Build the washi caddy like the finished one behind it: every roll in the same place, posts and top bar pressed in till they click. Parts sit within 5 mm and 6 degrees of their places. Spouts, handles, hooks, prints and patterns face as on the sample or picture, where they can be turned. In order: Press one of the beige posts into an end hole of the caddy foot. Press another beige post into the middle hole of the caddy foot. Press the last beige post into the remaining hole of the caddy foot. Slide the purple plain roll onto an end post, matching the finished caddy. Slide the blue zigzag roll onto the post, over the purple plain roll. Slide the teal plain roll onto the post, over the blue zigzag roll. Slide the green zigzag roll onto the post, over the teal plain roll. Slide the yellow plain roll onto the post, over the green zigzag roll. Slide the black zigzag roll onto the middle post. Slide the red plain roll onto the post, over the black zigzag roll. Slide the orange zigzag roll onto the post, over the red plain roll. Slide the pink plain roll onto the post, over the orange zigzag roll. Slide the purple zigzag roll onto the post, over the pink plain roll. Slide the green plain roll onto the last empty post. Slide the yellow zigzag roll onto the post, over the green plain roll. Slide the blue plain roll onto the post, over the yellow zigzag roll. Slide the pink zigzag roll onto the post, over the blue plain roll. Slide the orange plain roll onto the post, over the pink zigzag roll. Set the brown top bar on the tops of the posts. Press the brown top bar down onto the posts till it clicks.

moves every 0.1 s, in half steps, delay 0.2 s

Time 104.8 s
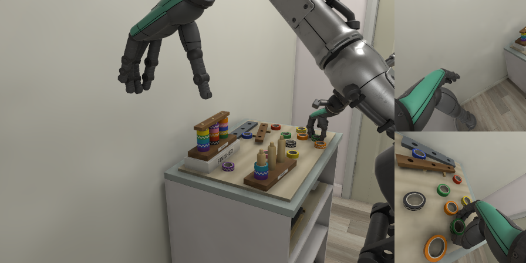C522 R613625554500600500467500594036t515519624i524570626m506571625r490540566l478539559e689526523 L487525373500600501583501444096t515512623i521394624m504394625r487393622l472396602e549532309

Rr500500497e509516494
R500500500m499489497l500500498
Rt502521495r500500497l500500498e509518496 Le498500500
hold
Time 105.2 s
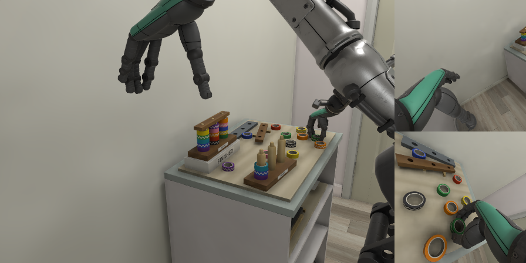C522 R613625554500600500467500594034t515520624i524569626m507570625r490540562l479540555e691528523 L487526373500600501583501444096t515512623i521394624m504394625r487393622l472396602e549532309

R498500500r500501497l500501498
Re506512499
hold
Rr499501499l500501498
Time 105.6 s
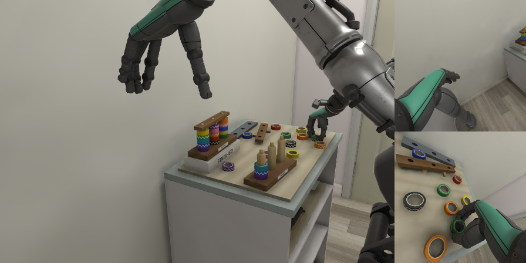C522 R613625554500600500467500594034t515520624i524569626m506570625r490540559l479540553e692530522 L487525373500600501583501444096t515512623i521394624m504394625r487393622l472396602e549532309

hold
hold
R500498500r500501499
Re502510498
hold
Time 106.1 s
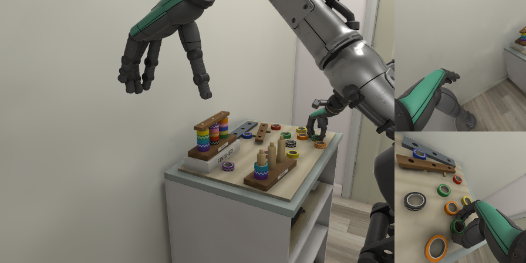C522 R613625554500600500467500595034t515520624i524569626m506570625r490541557l478542551e693531522 L487525373500600501583501444096t515512623i521394624m504394625r487393622l472396602e549532309

R498498502502498500500
hold
R500492500
R498472498
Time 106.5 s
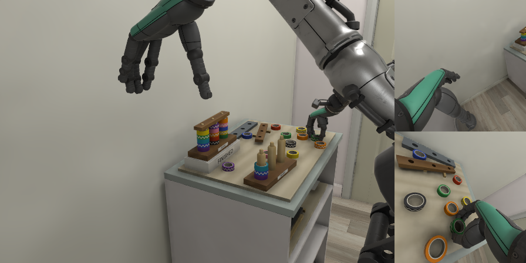C522 R613625554500600500467500594034t515520624i524569626m506570625r490542556l478542551e693532521 L487525373500600501583501444096t515512623i521394624m504394625r487393622l472396602e549532309

R494446491
R480422478500496500500e521492488
R465414460500492500500e518512491
R447428440498490500500e495522505
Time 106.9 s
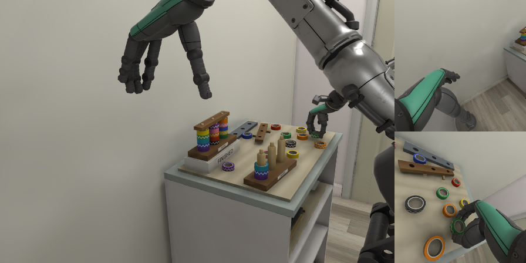C522 R612619553500600500467500594034t515520624i524569626m506570625r490542556l478542551e695530520 L487525373500600501583501444096t515512623i521394624m504394625r487393622l472396602e549532309

R433446428500488500500
R426466420500486498500
R425474418500484500500
R425478416500484500500e424520534
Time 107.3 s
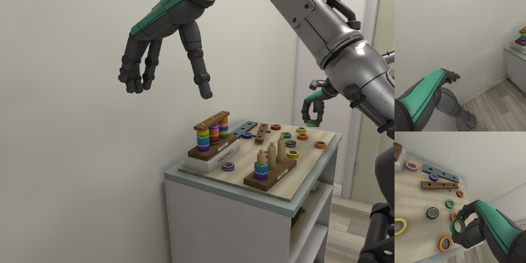C522 R601604541500600500460500592034t515520624i524569626m506570625r490542556l478542551e694533521 L487525373500600501583501444096t515512623i521394624m504394625r487393622l472396602e549532309

R425478416500484500500
R425476418500484500500
R427480414498482500500
R425478416498482502500
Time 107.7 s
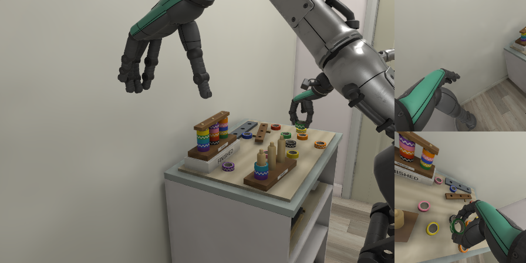C522 R585598524500600501450499586034t515520624i524569626m506570625r490542556l478542551e678538528 L487525373499600501583501445096t515512623i521394624m504394625r487393622l472396602e549531309

R425476416498484502500e395512506
R427478416500484500500e390506499
R427478416500484500500e390500490
R427478416500486500500e389496482
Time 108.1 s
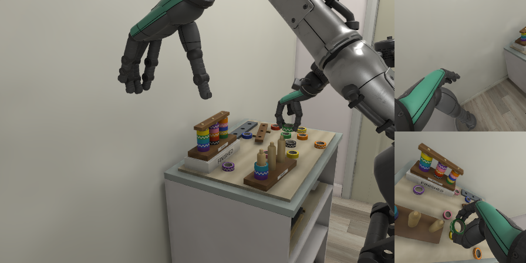C522 R569594505500600500439500579034t515520624i524569626m506570625r490542556l478542551e656542532 L487525373500600501583501444096t515512623i521394624m504394625r487393622l472396602e549532309

R427480416500488502500e393496473
R427488416500488502500e397502463
R436500424500490502500e412506460
R456516446
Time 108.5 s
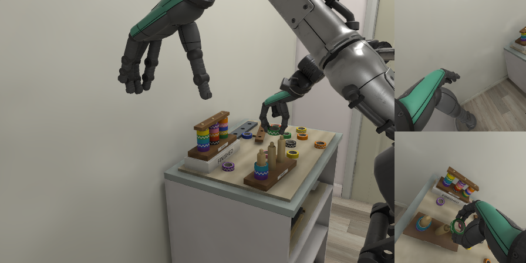C522 R553590488500600500431500573034t515520624i524569626m506570625r490542556l478542551e632542528 L487526373500600501583501444096t515512623i521394624m504394625r487393622l472396602e549532309

R475522471
R490514490
R498504500
hold
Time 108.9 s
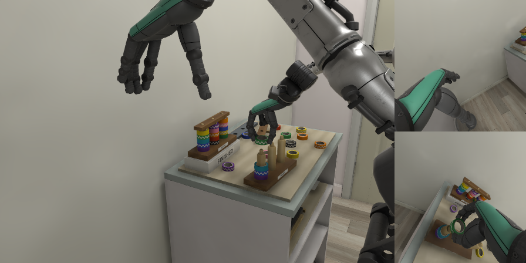C522 R542592475500600500428500569034t515520624i524569626m506570625r490542556l478542551e618544521 L487526372500600501583501444096t515512623i521394624m504394625r487393622l472396602e549532309

hold
R502518498
R503538496
R502554498500500498500
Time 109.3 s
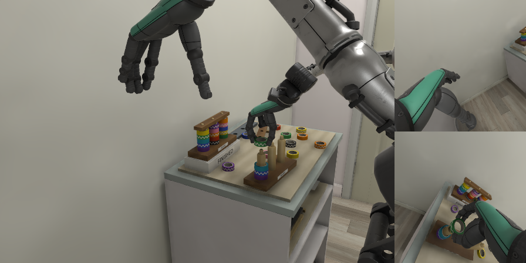C522 R542593475499600500428499569034t515520624i524569626m506570625r490542556l478542551e618544521 L487525373500600501583501444096t515512623i521394624m504394625r487393622l472396602e549532309

R500558500
R500554500
R500540500e501510496
R502520498
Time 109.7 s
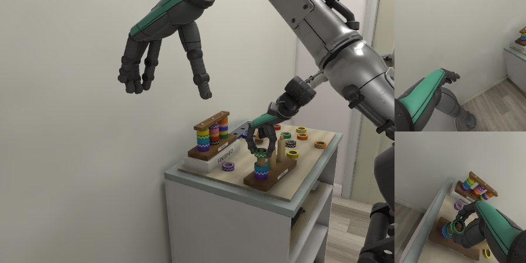C522 R542603475500600500428500569034t515520624i524569626m506570625r490542556l478542551e618549520 L487525373500600501583501444096t515512623i521394624m504394625r487393622l472396602e549532309

R500504500
hold
hold
R502500500t502516497i499492498m500492497r500501500
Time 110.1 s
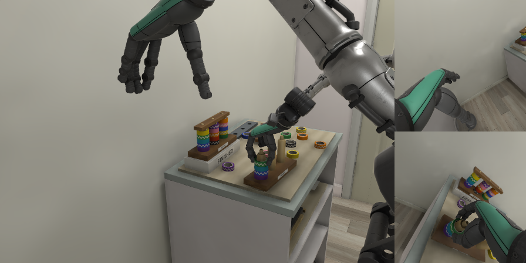C522 R542609475500600500428500569034t515520624i524569626m506570625r490542556l478542551e618551519 L487525373500600501583501445096t515512623i521394624m504394625r487393622l472396602e549532309

R502500498t501505499i500497499m500497499
Rt500499500i500501500m500501500r500499500
Rt500499500i500501500r500499500
R500496500t500499500i500502500m500502500
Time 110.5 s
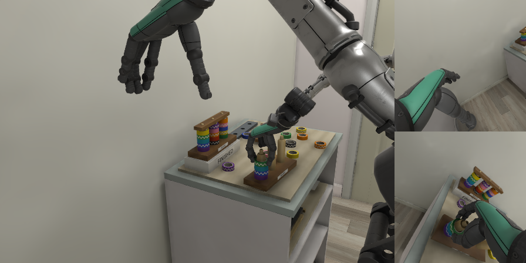C522 R542609475500600500428500569036t515519625i524570626m506570625r490543556l478542551e618551519 L487525373500600501583501444096t515512623i521394624m504394625r487393622l472396602e549532309

R502492500t500498500i500503500m500503500
R503478505t500495500i500507500m500506500r500500501l500499501
R508464512t500491500i500512500m500510500r500498503
R528466536500498500500t500487500i499515500m500514500r500499506l500499504
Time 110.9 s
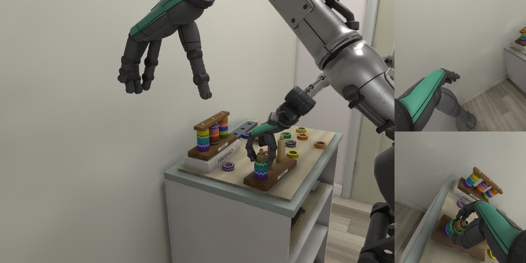C522 R542608475500600500428500569041t515517625i524573626m506573625r490542556l478542551e618550519 L487525373500600501583501444096t515512623i521394624m504394625r487393622l472396602e549532309

R552478565t500492500l501497505
R568490581500498500500r500500503l501498506e601478547
R571500585r500500502e610478540
R571504585500496500500r500500502l500501503e617480529
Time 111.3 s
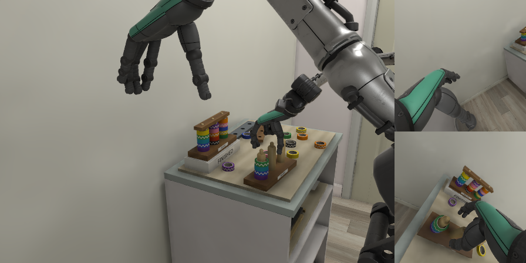C522 R550602484500600500427500569067t515506625i523588626m506587626r490541562l478539555e627547525 L487526372500600501583501444096t515512623i521394624m504394625r487393622l472396602e549532309

R569506585r500500502l500500502e621482518
R569508585500498500500r500500502e619480505
R569516583500498500500i500499500r500500502
R564536576498498498500
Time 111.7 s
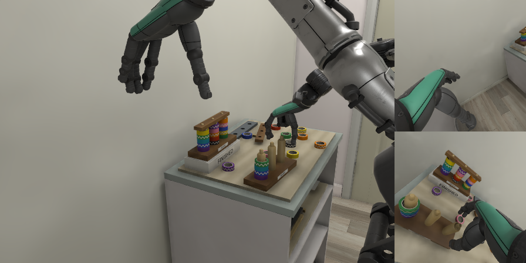C522 R565603503500600500426500567068t515505625i523589626m506588625r490540564l478539559e653543531 L487525373500600501583501444096t515512623i521394624m504394625r487393622l472396602e549532309

R555554564498498498500
R533556541500498500500
R515548519
R505528505
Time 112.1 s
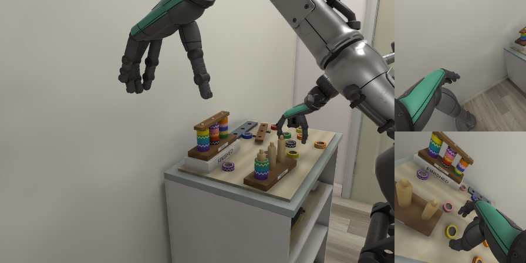C522 R578611517501600499425501566068t515505625i523588626m506588625r490540566l478539559e674540529 L487525373500600501583501444096t515512623i521394624m504394625r487393622l472396602e549532309

hold
hold
hold
R498508500t500504500i500497500m500495500
R498518502
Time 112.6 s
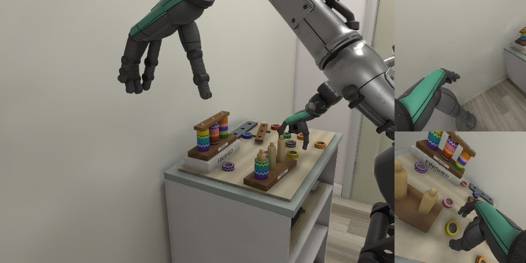C522 R580616519500600499424501566068t515505625i523588626m506588625r490540566l478539559e675541529 L487525373500600501583501444096t515512623i521394624m504394625r487393622l472396602e549532309

R498528502m500495500
R500534502502500500500t500504500i500497500m500495500
R500530500t500504500i500497500m500495500
R500520498i500497500m500495500
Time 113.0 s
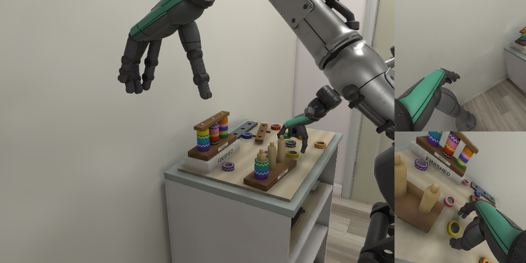C522 R579621519500600500424500566060t515509625i523585626m506583626r490540566l478539559e674543529 L487525373500600501583501444096t515512623i521394624m504394625r487393622l472396602e549532309

R500510500t500504500i500496500m500495500
Rt500504500i500496500m500495500
Rt500504500i500495500m500495500
Rt500504500i500495500m500495500
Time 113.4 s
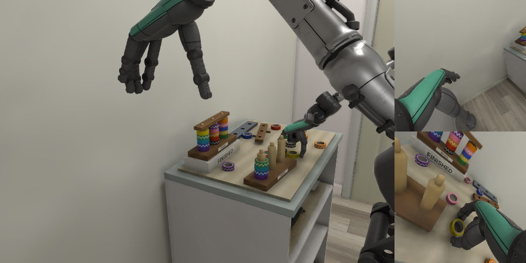C522 R579625519500600500424500565050t515513625i523581626m506577626r490540566l478539559e673544529 L487525373500600501583501444096t515512623i521394624m504394625r487393622l472396602e549532309

Rt500504500i500494500m500494500
Rt500504500i500494500m500494500
Rt500505500i500493500m500497500
Rt500500499i500493500m500500499
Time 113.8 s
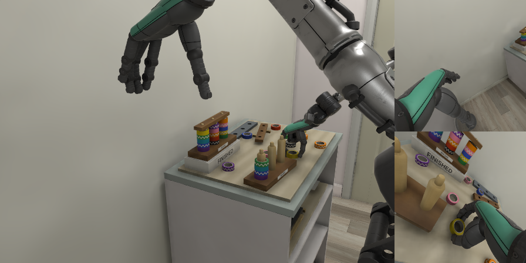C522 R579625519500600500424500565040t515518625i523574626m506571626r490540566l478539559e673544529 L487525373500600501583501444096t515512623i521394624m504394625r487393622l472396602e549532309

R500496500i500493499
R500480500t500507499i500497499m500496499
R500456500t501517497i500495498m500492498r500500498l501501498
R498426498t502520497i499495498m500492498r500500497
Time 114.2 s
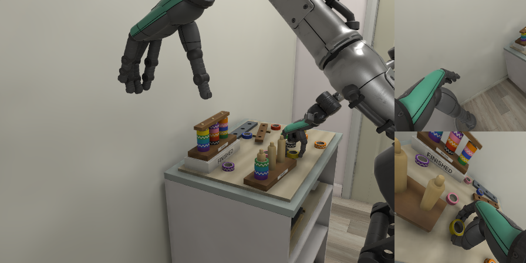C522 R579624519500600500424500566038t515516624i524568626m506570625r490540566l478539559e673544529 L487525373500600501583501444096t515512623i521394624m504394625r487393622l472396602e549532309

R493404493500498500500t501517497i499493498l501501497
R482398478t501517497i499492498m500491497r500500497
R469406461500496500500t501519496i499491498m500490497r500500497l500500498e469480510
R452426444t501521496i499490498l500500498
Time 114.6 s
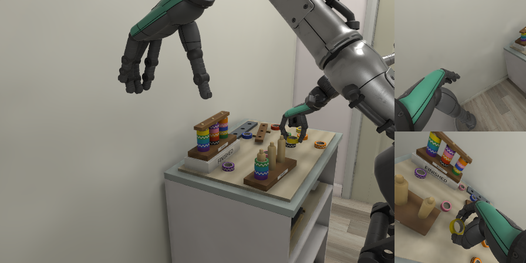C522 R578607518500600500424499565035t515519624i524569625m506569625r490540563l479540557e676540529 L487525373500600501583501444096t515512623i521394624m504394625r487393622l472396602e549532309

R440446431498496498500t502522495m500489496r500500497l500500498
R434468422l500501498
R431482417500496500500r500501497l500501498
R429488415e382506491
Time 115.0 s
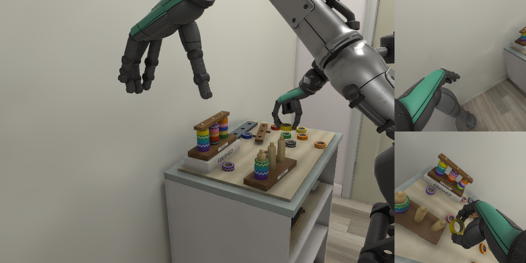C522 R567593505500600500422500563034t515520624i524569625m506569625r490540560l479540554e664538532 L487525373500600501583501444096t515512623i521394624m504394625r487393622l472396602e549532309

R429492415500498502500r500501498l500501498e383502481
R431494417500496502500e388504470
R434498420e399508464
R449506437r499501499e423510466
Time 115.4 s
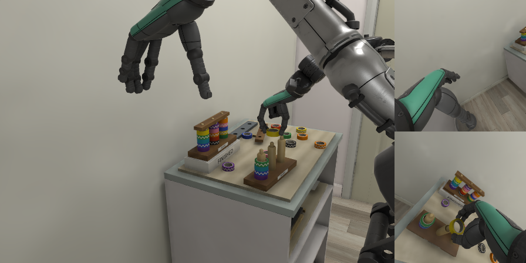C522 R552591487500600500421500561034t516520624i524569625m507569625r490541557l478541552e638540530 L487525373500600501583501444096t515512623i521394624m504394625r487393622l472396602e549532309

R467512459e452510474
R485510481
hold
hold
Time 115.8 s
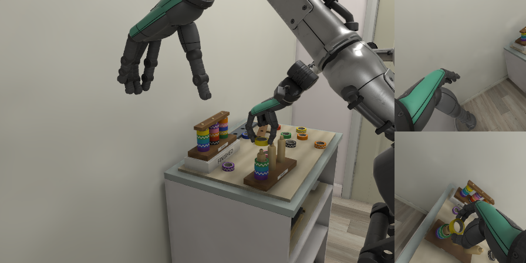C522 R542592475500600500420500560034t516520624i524569625m507569625r490542556l478542551e621542523 L487526372500600501583501444096t515512623i521394624m504394625r487393622l472396602e549532309

hold
R502514500
R502530498
R502542500
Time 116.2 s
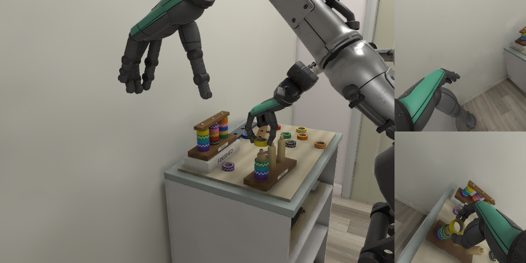C522 R542593475499600500420499560034t516520624i524569625m507569625r490542556l478542551e620542523 L487525373500600501583501444096t515512623i521394624m504394625r487393622l472396602e549532309

R502546500
R502540500
R500530500500498500500
R500516500
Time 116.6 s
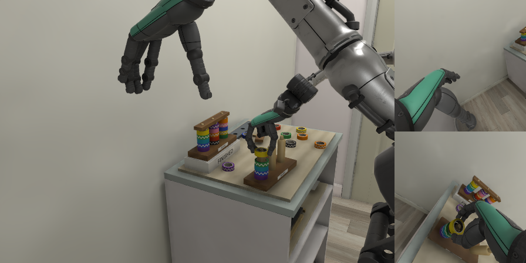C522 R542602475500600500420500560034t516520624i524569625m507569625r490542556l478542551e621546522 L487525373500600501583501444096t515512623i521394624m504394625r487393622l472396602e549532309

R500504500
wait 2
Rt501511498i499495499m500494498
R502498498t500499500i500499500m500499500
Ri500501500m500501500
Rt500499500i500502500m500502500
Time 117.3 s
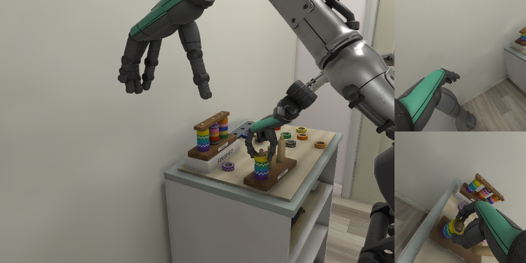C522 R542605475500600500420500560034t516519624i524569626m507569625r490542556l478542551e621548522 L487525373500600501583501444096t515512623i521394624m504394625r487393622l472396602e549532309

R500498500t500499500i500503500m500502500
R500492500t500498500i500503500m500503500
R500476502t500493500i500509500m500510500r500499502l500499501e497482504
R502460509500502498500t500488500i500514500m500515500r500498506l501497503
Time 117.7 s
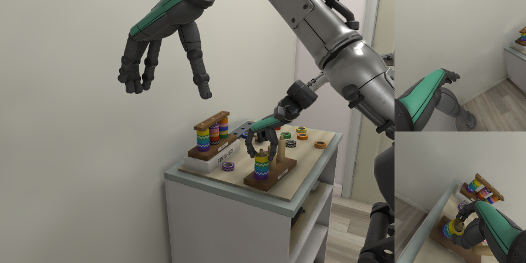C522 R542605475500600500420500560039t516517624i524572626m507571626r490542556l478542551e621548522 L487525373500600501583501444096t515512623i521394624m504394625r487393622l472396602e549532309

R518446532500504498500t500489500i500514500m500514500l501498505
R535444558498506500500t499494500l500499503
R550470579500506500500r500500502l500500502
R555500591500508500500r500500502l501499502e595488533
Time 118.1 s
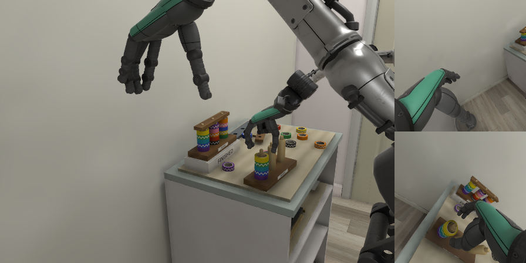C522 R544597478500600500421500561063t516507625i524585626m507585626r490540561l479539554e623543524 L487526372500600501583501444096t515512623i521394624m504394625r487393622l472396602e549532309

R557514595500510500500l501500502e601490526
R556516597500510500500r500500502e602490518
R558520597500510498500r500500502l500500502
R559518595500510498500
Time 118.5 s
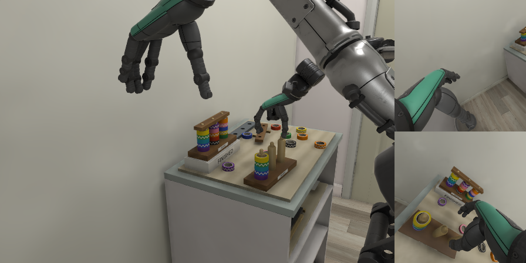C522 R555594496500600500424500566068t515505625i524589626m507588626r490540564l479538557e643540531 L487525373500600501583501444096t515512623i521394624m504394625r487393622l472396602e549532309

R559516595500512500500
R559518595500512500500l500501501
R557524595500510500500
R555530592500508500500
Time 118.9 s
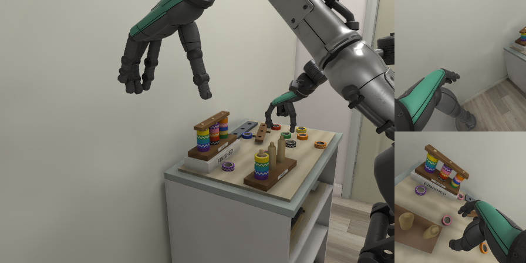C522 R568598517500600499430501571068t515505625i524589626m507588626r490540566l479538559e664539531 L487525373500600501583501444096t515512623i521394624m504394625r487393622l472396602e549532309

R551546583502508500500
R543562570502508500500
R526562544
R512550521500502500500
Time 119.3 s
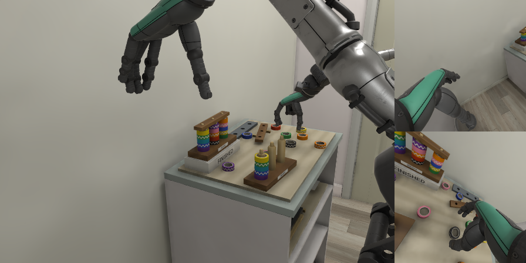C522 R580605536500600499435501576068t515505625i524589626m507588626r490540566l478539560e679538528 L487525373500600501583501444096t515512623i521394624m504394625r487393622l472396602e549532309

R503528507
R500510500
hold
hold
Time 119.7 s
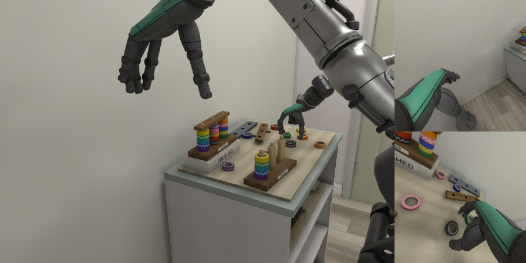C522 R584616543500600499437501577068t515505625i524589626m507588626r490540566l478539560e680539528 L487525373500600501583501444096t515512623i521394624m504394625r487393622l472396602e549532309

R500508500t500502500i500499500m500497500
R500518502t500504500i500497500m500495500
R500528502m500495500
R500532500t500504500i500497500m500495500
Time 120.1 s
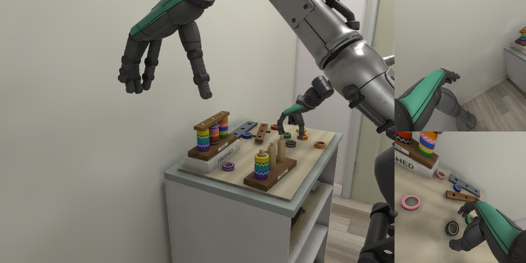C522 R584617542500600500437500577068t515505625i524588626m507588626r490540566l478539560e680540528 L487525373500600501583501444096t515512623i521394624m504394625r487393622l472396602e549532309

R500530500t500504500i500496500m500495500
R500522500t500504500m500494500e487500504
R502512500502502500500t500504500i500496500m500494500e493496503
Rt500504500i500495500m500494500
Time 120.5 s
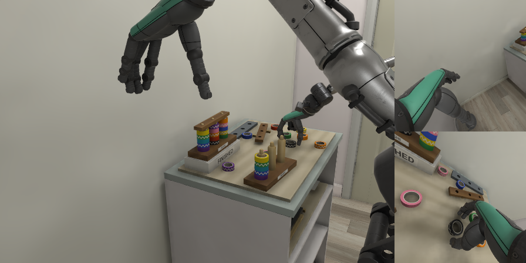C522 R583623543500600499437501577058t515510625i524585626m507581626r490540566l478539560e678542528 L487525373500600501583501444096t515512623i521394624m504394625r487393622l472396602e549532309

Rt500504500m500494500
Rt500504500i500495500m500494500
Rt500504500i500494500m500494500
Rt500504500i500494500m500494500
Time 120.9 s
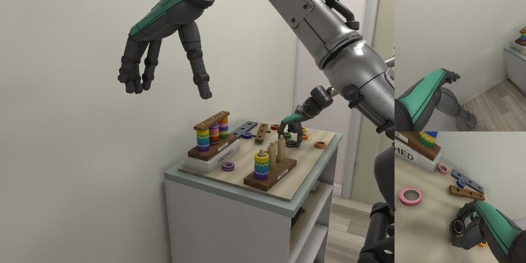C522 R584625543500600500437500578047t515515625i524579626m507574626r490540566l478539560e677541528 L487525373500600501583501444096t515512623i521394624m504394625r487393622l472396602e549532309

Rt500500499i500494500m500499500
Ri500493500
R500496500i500493500m500500499
R498478498500498500500i500493499
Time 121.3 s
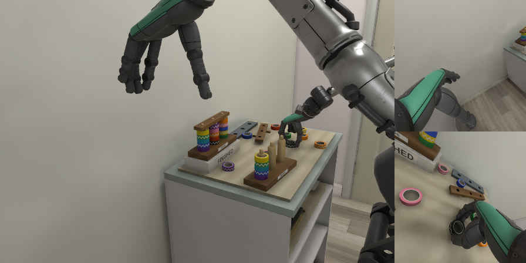C522 R584625543500600500437500578039t515517625i524572626m507569626r490540566l478539560e677541528 L487525373500600501583501444096t515512623i521394624m504394625r487393622l472396602e549532309

R497456495t500504500i499497499m500497499
R491430482500494500500t501512499i499496498m500494498r500500498l501500498
R482414466500490500500t502519497i499494498m499492497r500500497
R470418447500488500500t502521497i499491498m499491497l501500497
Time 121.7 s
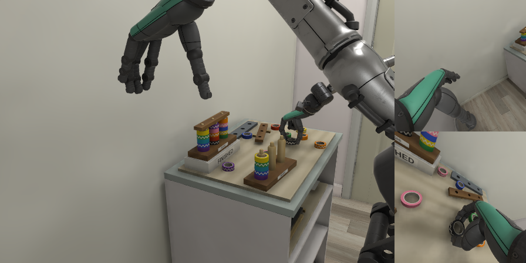C522 R583620542500600500437500577037t515515624i524566626m507569625r490540566l478539560e678540528 L487525373500600501583501444096t515512623i521394624m504394625r487393622l472396602e549532309

R459432431498486500500t502521496i498490498r500500497
R453448417498484498500t501520496m500491497r500500497l501500497
R450460411500484498500m500490497
R448464410500484500500t500513498i499493498m500493498r500500497l500500498e434500513
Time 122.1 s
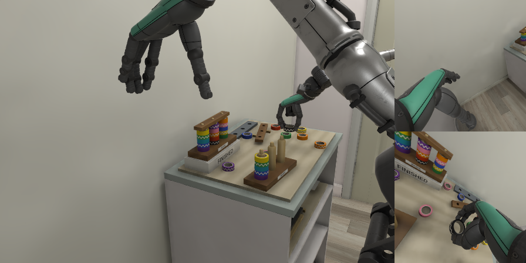C522 R577603531500600500430500572034t515518624i524567626m506568625r490540563l479539557e677538529 L487525373500600501583501444096t515512623i521394624m504394625r487393622l472396602e549532309

R451466409500484500500t501515497i499492497m500492497l500500498e427500510
R451466409500484500500t501518497i499491497m500491497r500501497l500500498e421500507
R449468406498484500500t500514498i499493498m500493498l500501498e416500504
R449474408498486502500t501516497i499492498r500501498l500501498e411500497
